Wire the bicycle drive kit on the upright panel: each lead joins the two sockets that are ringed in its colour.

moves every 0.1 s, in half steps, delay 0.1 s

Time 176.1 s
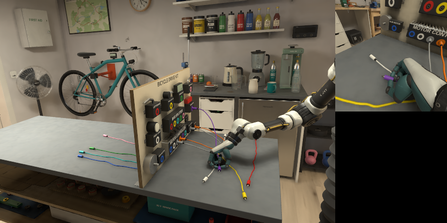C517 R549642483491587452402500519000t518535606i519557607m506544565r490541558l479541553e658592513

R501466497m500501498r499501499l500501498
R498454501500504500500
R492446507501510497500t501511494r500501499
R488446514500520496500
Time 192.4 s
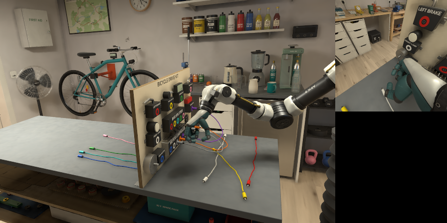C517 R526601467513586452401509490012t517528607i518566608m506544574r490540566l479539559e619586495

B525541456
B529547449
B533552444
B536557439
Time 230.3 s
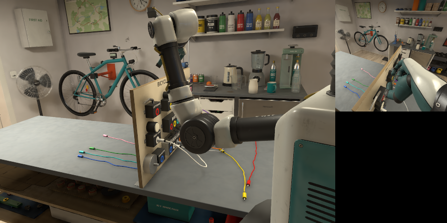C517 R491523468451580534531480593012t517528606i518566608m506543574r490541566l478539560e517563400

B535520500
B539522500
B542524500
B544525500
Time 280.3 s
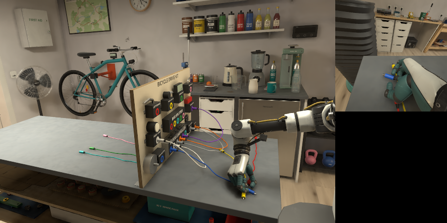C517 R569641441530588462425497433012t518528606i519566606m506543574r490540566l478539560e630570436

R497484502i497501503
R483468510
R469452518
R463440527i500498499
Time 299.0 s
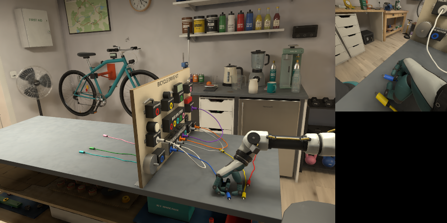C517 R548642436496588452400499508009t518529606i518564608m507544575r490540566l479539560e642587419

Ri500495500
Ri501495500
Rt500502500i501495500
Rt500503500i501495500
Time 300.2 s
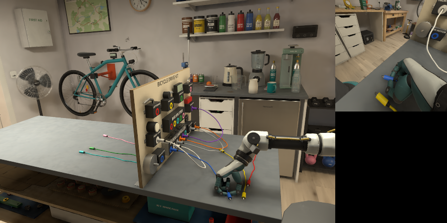C517 R548643436495588452400499508001t518534606i519556607m507544570r490540562l479540556e642587419

Rt500505498m500500497r500500497l500500498
R499496498t501508496i502491495m500500497l500500498
R499488498t501509495i502490494m500500497r500501498l500501498
R499476498t501509496i502490495m500500497r500501498
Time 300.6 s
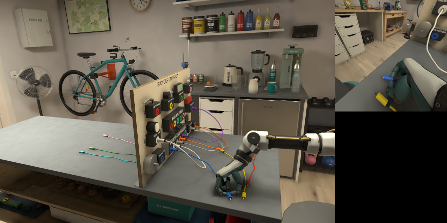C517 R548642436496588452400500508001t518534606i519556608m507544566r490540558l479540553e642587419

R499464498t501505498i501493497m500500497l500501499
R498452504498504497500t500504499i500494498m500501498r499501499l500501499
R497442514496512493500r499501499
R494436525495520487500t500505498l500501499
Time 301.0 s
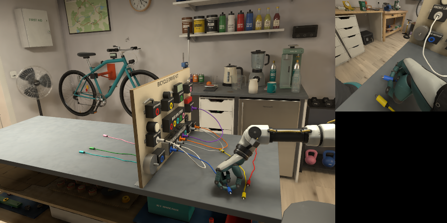C517 R548635437496587451401501510001t518534606i519556608m507545563r490541557l478541552e644581423

R491438536492528484500r500501499
R490444541491534485500
R489452544491538485500
R490458541491536485500
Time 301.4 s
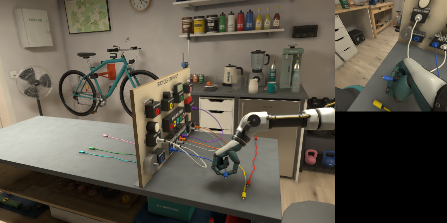C517 R546624444495585448405512529002t518534607i518556609m507545563r490542556l478542551e644568429

R487460540491538485500
R488464538492538486500
R487468536493538488500
R487472533492538491500
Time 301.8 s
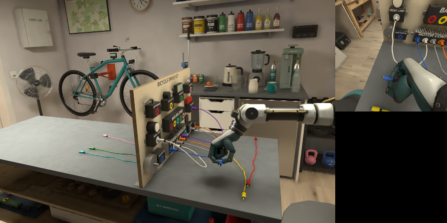C517 R544617452489582445417523551002t518534607i518556609m507545563r490542556l478542551e643566431

R486472534493540492500
R487474533493540492500
R487474529493540492500
R489476528494540494500
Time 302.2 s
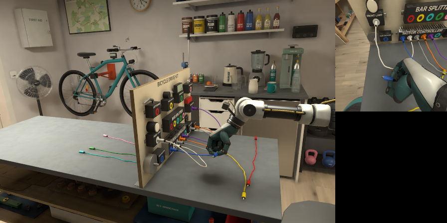C517 R541612459478580445435531570001t518534607i518556609m507545563r490542556l478542551e641568431

R488478526496540493500
R488478526496540493500
R488480523494540494500t501505497i501494496r500501500
R490482522495540496500t501505498
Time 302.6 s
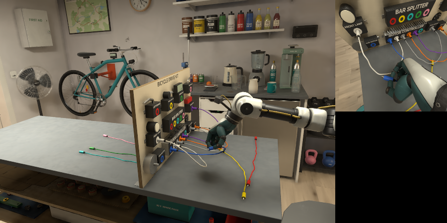C517 R538608465467580449458536583001t518534606i518556609m507545563r490542556l478542551e637574431

R491484520495538496500
R490482518495538496500
R491484517495540496500
R490486515496540498500
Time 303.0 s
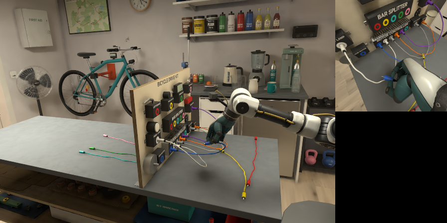C517 R536605470457579456482540590002t518534607i519556608m507545563r490543556l478542551e631581430

R492488514498540497500
R490490511496540498500
R489494509496540498500
R485498509496540498500i501495497
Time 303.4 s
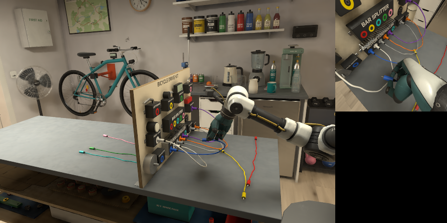C517 R534603473447579468508543590002t518534607i519556608m507545563r490543556l478542551e622589428

R481504507496540498500
R469512502495540496500i501494497
R456524496492538495500t501507497i501493496
R438540493494530494500t501508496i502492495
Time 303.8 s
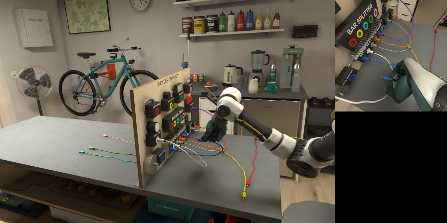C517 R530605475441579481533545583002t518534607i519556608m507545563r490543556l478542551e606599422

R425562491495518496500t501509496i502491495
R417570489t501510495i502490494
R415568486t502511495i502489494
R421550484503500501500
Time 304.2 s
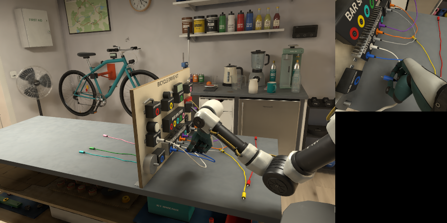C517 R515617474441579484543547577001t518534606i519556608m507545563r490543556l478542551e583606411

R432532484i501489493
R446516488
R459510494t502508496i495492495
R473504498t503505497i494495496
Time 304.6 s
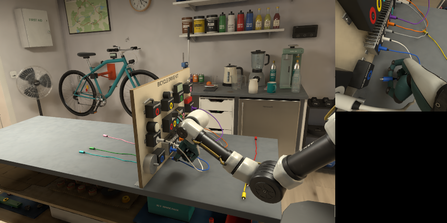C517 R502624472441579485543547577001t517534607i525555608m507545563r490543556l478542551e570606404

R486500499i496495497
R496496498i500495497
Ri501495498
hold
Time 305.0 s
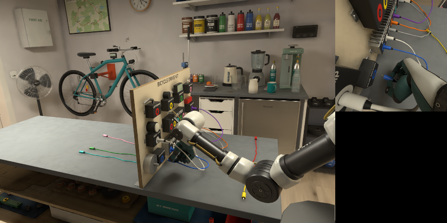C517 R499625472441579485543547577002t519534607i519556608m507545563r490543556l478542551e567605403

hold
hold
R503496498
hold
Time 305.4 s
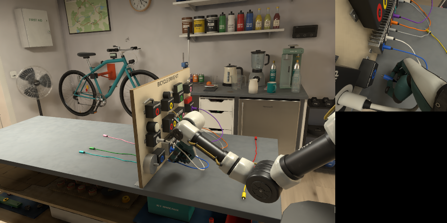C517 R499625472441579485543547577002t519534607i519556608m507545563r490543556l478542551e567605403

hold
hold
R489496502503498501500
R477496504503496501500
R474496506
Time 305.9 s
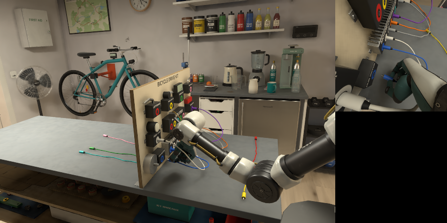C517 R499625472441579485543546578002t519534607i519556608m507545563r490543556l478542551e567605403

R480496505
R486496504
R488496503
R489496502
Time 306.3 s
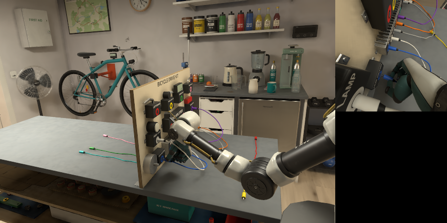C517 R495625474441580485542546579002t519534607i519556608m507545563r490543556l478542551e563602403

R491496501
R493496500i501494497
Rt501507497i501493496
Ri502492495
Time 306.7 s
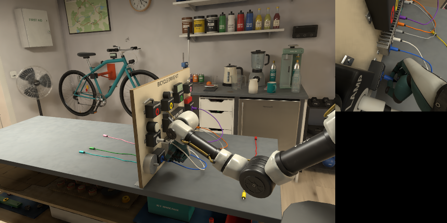C517 R493625474441579485542546579001t519534606i519556608m507545563r490543556l478542551e562601404

Rt501509496i502491495
Rt502510495i502490494
R493494500t503516491i503484489m500500501l501500501
R484492505t503523486i504479484
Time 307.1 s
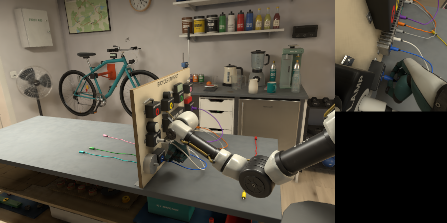C517 R493625475441580485542546578001t518534606i519556608m507545563r490543556l478542551e562601404

R478490506i505479484
R474488506t504523486i505478483m500500499
R476490503
R479490501t504523485l500500499
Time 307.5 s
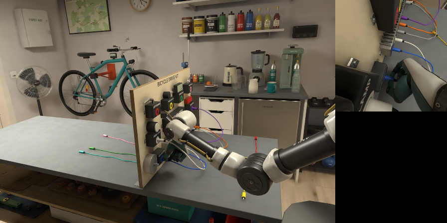C517 R491625476442580485542546578000t516536606i519556608m507545564r490543556l479542551e559599404

R486492499
R493494500
R497496499
hold
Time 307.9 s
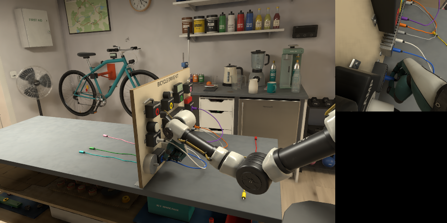C517 R491624476442580485542546578000t515536605i518556608m507545563r490543556l478542551e559599404

hold
R498496497t504518490i504482488
R502496496t501506497i501493497
R504496495t500499500i500501500
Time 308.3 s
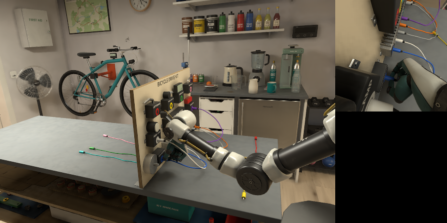C517 R491624476441580485542546578000t516536606i518556608m507545563r490543556l478542551e560599404

Rt500497500i500503500
R501494495t499495500i499505500
R502494496t500492501i499508499m500499505r500498503l500498504
R506490499t501496501i499507499m500499506r500499503l500499503
